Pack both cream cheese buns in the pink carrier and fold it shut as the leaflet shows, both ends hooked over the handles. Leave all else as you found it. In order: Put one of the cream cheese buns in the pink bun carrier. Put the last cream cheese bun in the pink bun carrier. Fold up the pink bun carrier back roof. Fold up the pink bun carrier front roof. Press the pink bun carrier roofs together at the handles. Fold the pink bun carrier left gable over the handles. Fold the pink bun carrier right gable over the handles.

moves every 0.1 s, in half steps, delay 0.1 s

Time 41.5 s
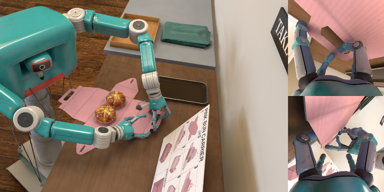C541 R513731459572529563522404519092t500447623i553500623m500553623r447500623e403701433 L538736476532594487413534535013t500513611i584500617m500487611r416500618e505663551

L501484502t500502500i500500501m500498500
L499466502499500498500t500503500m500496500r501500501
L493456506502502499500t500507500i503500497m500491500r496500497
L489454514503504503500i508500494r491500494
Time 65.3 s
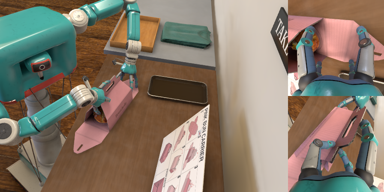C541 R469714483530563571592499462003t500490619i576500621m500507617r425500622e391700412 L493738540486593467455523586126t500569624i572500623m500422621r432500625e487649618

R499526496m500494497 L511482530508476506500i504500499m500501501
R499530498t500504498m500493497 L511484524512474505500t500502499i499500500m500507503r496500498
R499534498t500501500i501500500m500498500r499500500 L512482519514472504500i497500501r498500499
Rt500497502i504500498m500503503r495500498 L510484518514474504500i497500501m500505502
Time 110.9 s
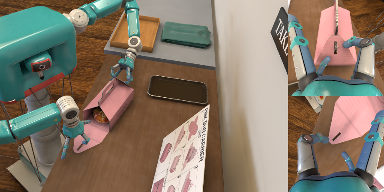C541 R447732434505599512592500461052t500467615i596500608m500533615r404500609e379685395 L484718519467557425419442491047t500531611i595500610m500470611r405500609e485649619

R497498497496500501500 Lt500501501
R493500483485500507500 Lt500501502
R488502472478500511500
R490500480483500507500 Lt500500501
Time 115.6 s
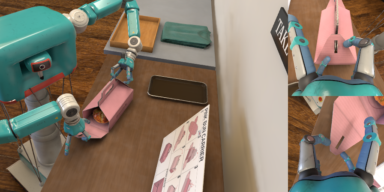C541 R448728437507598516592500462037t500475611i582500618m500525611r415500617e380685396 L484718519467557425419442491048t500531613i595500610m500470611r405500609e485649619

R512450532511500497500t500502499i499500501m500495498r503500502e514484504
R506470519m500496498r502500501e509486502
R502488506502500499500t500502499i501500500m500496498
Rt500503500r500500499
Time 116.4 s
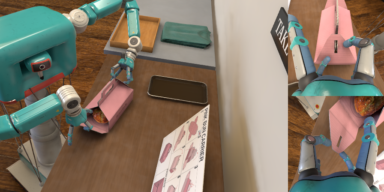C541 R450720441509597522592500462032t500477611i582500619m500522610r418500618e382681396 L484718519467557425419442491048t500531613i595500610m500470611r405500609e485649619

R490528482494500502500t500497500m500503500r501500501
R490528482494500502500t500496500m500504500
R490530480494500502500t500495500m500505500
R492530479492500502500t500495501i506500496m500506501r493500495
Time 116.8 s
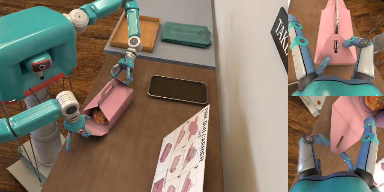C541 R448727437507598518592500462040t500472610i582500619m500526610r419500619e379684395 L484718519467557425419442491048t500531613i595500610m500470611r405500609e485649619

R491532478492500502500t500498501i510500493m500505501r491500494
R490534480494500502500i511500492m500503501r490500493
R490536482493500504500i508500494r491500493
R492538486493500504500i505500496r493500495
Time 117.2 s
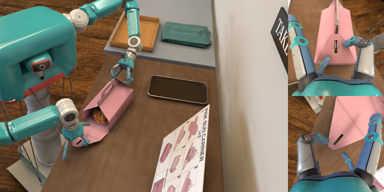C541 R446734432506599514592500462047t500470611i592500612m500530611r410500614e378686395 L484718519467557425419442491048t500531613i595500610m500470611r405500609e485649619

R494538487490500503500i503500497r495500496
R495538491490500503500
R500528500492500502500
R503518511i501500499
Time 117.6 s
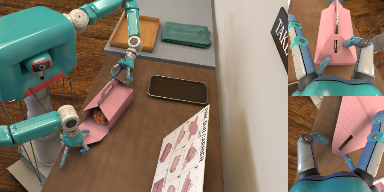C541 R445743430503600507592500462047t500470611i595500609m500530611r404500609e378689396 L484718519467557425419442491048t500531613i595500610m500470611r405500609e485649619

R506506521500500500500
R511496528504500499500
R514486533507500496500
R514480533513500494500
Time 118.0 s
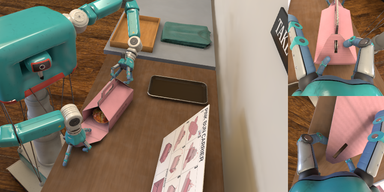C541 R447744435503600508592500462047t500470611i596500608m500530611r404500609e380690398 L484718519467557425419442491048t500531613i595500610m500470611r405500609e485649619

R509470529521500492500
R506462521528500489500
R505458517531500486500
R506456519533500486500
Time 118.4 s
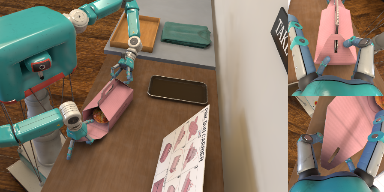C541 R450738441510596525592500462047t500470611i596500608m500530611r404500609e379691398 L484718519467557425419442491048t500531613i595500610m500470611r405500609e485649619

R509452524533500486500
R511448530533500486500
R513450538533500486500
R518452545531500486500e500512506
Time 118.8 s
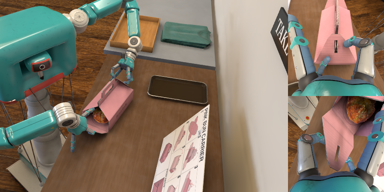C541 R453726448521584550592500462047t500470611i596500608m500531611r404500609e375695397 L484718519467557425419442491048t500531613i595500610m500470611r405500609e485649619

R520458552530500487500
R521464556528500488500
R522472560526500490500
R524478560524500491500 Lt500499500
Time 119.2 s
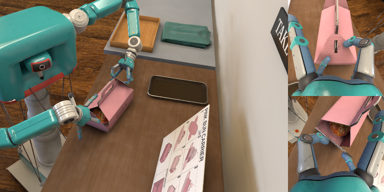C541 R458718460528569567592500462047t500470611i596500608m500531611r404500609e377699401 L484718519467557425419442491048t500531613i595500610m500470611r405500609e486649619

R522488552521500492500
R516494541517500493500
R507498525511500495500
R501498510
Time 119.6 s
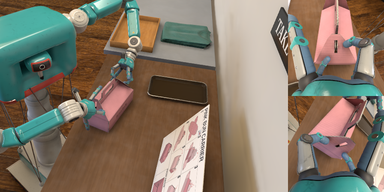C541 R462717469531559574592500462047t500470611i596500608m500530611r404500609e380703405 L484718519467557425419442491048t500531613i595500610m500470611r405500609e486649619

R499498504m500500501
Lt500501501
hold
hold
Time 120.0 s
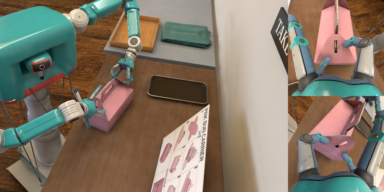C541 R462717470531559575592500461047t500470611i596500608m500530611r404500609e380704406 L484718519467557425419442491047t500531613i595500610m500470611r405500609e486649619

R502500506
R504500513502500499500
R505502515 Lt500501500
R504504513
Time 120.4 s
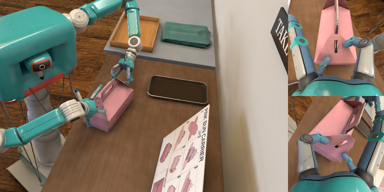C541 R463717472531558575592500461047t500470611i596500608m500530611r404500609e380705407 L484718519467557425419442491048t500531614i595500610m500470611r405500609e485649619

R504504513
R504502513
R503502510
R502500506m500501500
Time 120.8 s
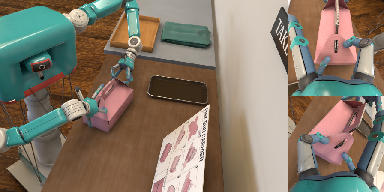C541 R464718473531558575592500461046t500470611i596500608m500530611r404500609e381705408 L484718519467557425419442491048t500531613i595500610m500470611r405500609e486649619

R499498502
R498494499t500499500
R493488490
R490482480
R491478476
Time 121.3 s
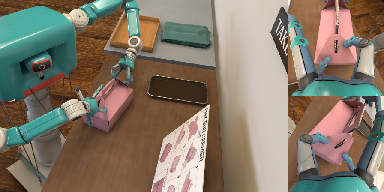C541 R463717472531558575592500461048t500469611i596500608m500531611r404500609e380705406 L484718519467557425419442491048t500531613i595500610m500470611r405500609e486649619

R491478478
R492486486
hold
hold
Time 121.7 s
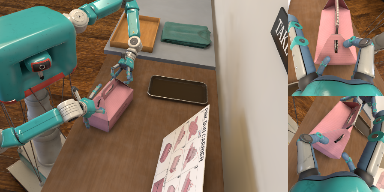C541 R461714468531558575592500461048t500469611i596500608m500531611r404500609e379703405 L484718519467557425419442491048t500531613i595500610m500470611r405500609e486649619

R500496500
hold
hold
R493486490t500498502m500504504 L505482517t500501502m500495504
R489472478t500494508m500510511 L512466532t500508510m500490511
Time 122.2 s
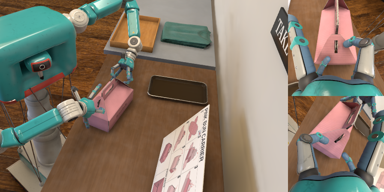C541 R461714468531558575592500461048t500469611i596500608m500531611r404500609e379703404 L484718519467557425419442491048t500531613i595500610m500470611r405500609e486649619

R486466473t500480512m500519511 L514458540t500521511m500481511
R486466473t500477509m500525508 L516458539t500523506m500475507
R488468472t500474504m500528503 L516460539t500526501m500472503
R488468472t500476501m500523501 L515460537t500521500m500477501
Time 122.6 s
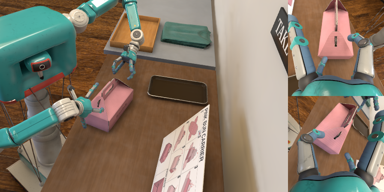C541 R459707462531558575592500461092t500448623i596500608m500553624r404500609e376700400 L488709528467557425419442491092t500553624i595500610m500447623r405500609e477641625

R488466474m500515499 L515458537m500485499
R488466474t500491499m500506499 L515458537t500508499
R488468474 L515460537t500504499
R488472474 L513464536m500499500
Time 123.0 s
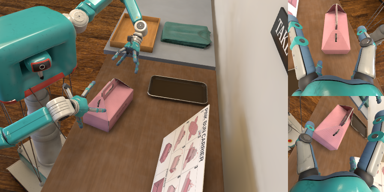C541 R456700456531558575592500461126t500428623i596500608m500572623r404500609e375696397 L491701536467557425419442491126t500571624i595500610m500428623r405500609e470636628

R491480484 L509478522
L503490510
hold
hold
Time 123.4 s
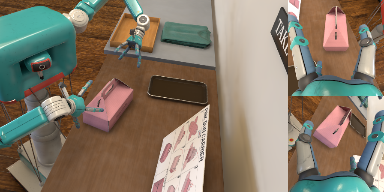C541 R455697453531558575592500461126t500427623i596500608m500573623r404500609e374695396 L493697540467557425419442491126t500573623i595500610m500427623r405500609e467634629

hold
hold
hold
hold
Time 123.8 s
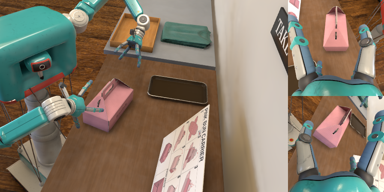C541 R455697453531558575592500461126t500427623i596500608m500573623r404500609e374695396 L493697540467557425419442491126t500573623i595500610m500427623r405500609e467634629

hold
hold
hold
hold
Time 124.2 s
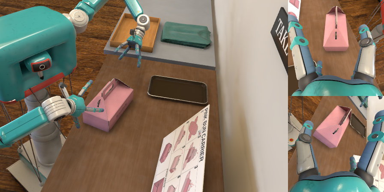C541 R455697453531558575592500461126t500427623i596500608m500573623r404500609e374695396 L493697540467557425419442491126t500573623i595500610m500427623r405500609e467634629

done
